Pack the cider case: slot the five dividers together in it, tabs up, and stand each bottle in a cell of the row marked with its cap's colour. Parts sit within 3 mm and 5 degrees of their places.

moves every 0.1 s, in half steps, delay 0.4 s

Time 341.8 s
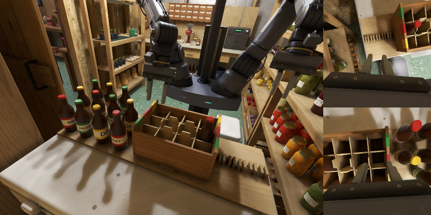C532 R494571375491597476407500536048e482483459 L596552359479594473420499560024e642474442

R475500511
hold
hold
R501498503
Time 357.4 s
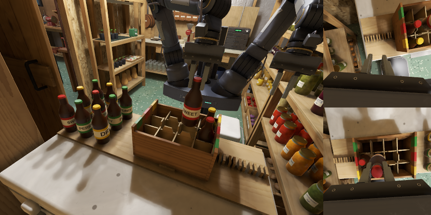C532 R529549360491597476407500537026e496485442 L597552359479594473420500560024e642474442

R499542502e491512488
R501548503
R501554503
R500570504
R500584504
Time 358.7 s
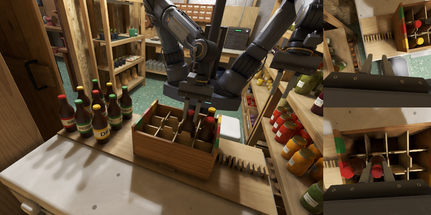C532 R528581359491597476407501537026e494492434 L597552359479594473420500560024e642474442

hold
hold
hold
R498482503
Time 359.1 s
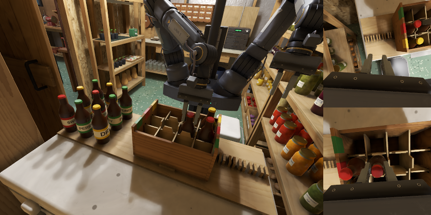C532 R529583359491597475407501537040e495493433 L597552359479594473420500560024e642474442

R498464503e492494509
R491442508
R478434519
R453448538
R433474558
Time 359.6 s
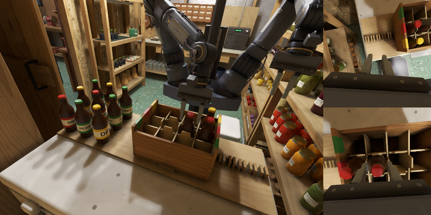C532 R529581360491597475407501537049e494492433 L597552359479594473420500560024e642474442

R417494570
R409500575
R408502577
R408502577
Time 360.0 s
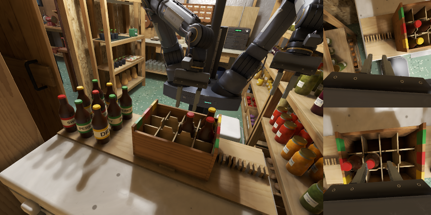C532 R522570365491596475407501537049e491488441 L597552359479594473420499560024e642473442

R411502576
R408502577
R409502575502500501500
R412502574
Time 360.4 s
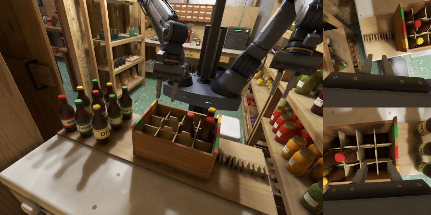C532 R504570379491596475407501537049e483482458 L596552359479594473420499560024e642473442

R411502576
R411502576
R412500574
R418500568
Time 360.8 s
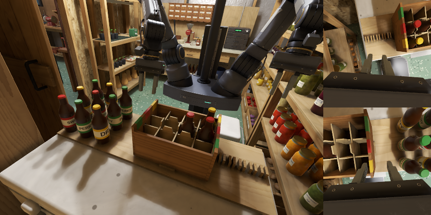C532 R485571394491597476407501536049e481478475 L596552359479594473420499560024e642473442

R435500553
R460500535
R480500519
hold
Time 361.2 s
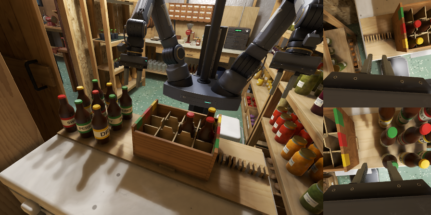C532 R467571409491597476407501537049e485476488 L596552359479594473420500560024e642473442

hold
hold
hold
hold
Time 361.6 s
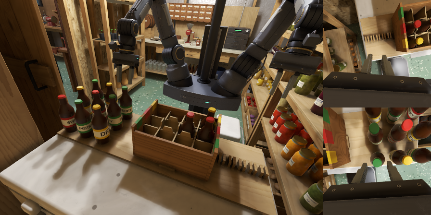C532 R459572415491597476407501536049e488475492 L596552359479594473420500560024e642473442

R503498502
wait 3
R499510493
R496526486499500502500
R496546486
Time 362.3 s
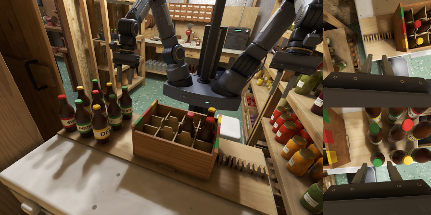C532 R460572415491597476407500537049e488475492 L596552359479594473420500560024e642473442

R498556495
R500550500e468516480
R501536503
R501516503
R503504502
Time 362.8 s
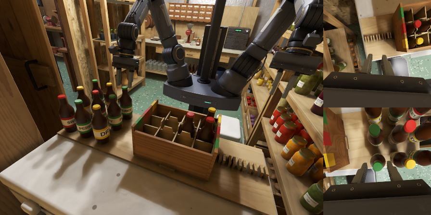C532 R459577413490597476407500537049e484476489 L596552359479594473420500560024e642473442

hold
R502498501500500500460
R502498501500500500460
R501498503500500500460
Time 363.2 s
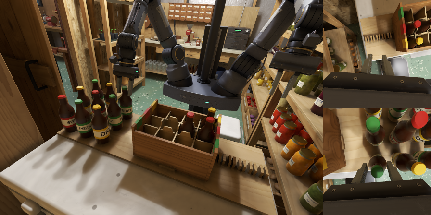C532 R459585412490597476407500537049e479479486 L596552359479594473420500560024e642473442

R501498503500500500460
R501498503500500500467
hold
hold
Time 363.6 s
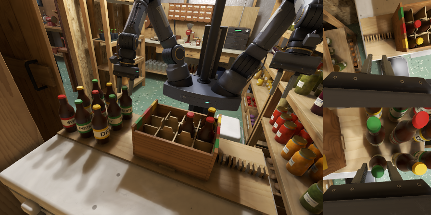C532 R459585412490597476407500537048e479479485 L596552359479594473420500560024e642473442

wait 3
R501482503
R502460501
R501424498
R505396496
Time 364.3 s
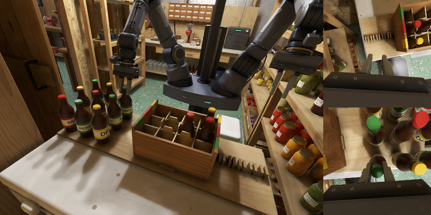C532 R459585412490597476407500537026e479479486 L596552359479594473420500560024e642473442

R512384486
R523382472
R536396456
R548410440
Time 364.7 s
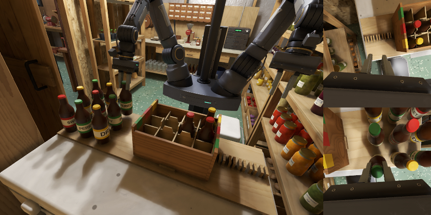C532 R459575412491597476407500537026e483477489 L596552359479594473420500560024e642474442

R558432430
R567448418
R572466414
R573478412
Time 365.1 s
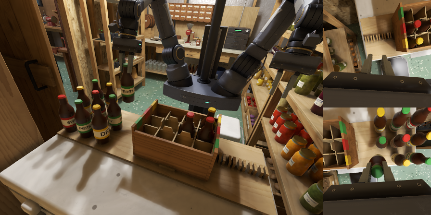C532 R465554406490597477407500537026e489474493 L596552359479594473420500560024e642473442

R575484409
R574486411
R574486411
R574486411
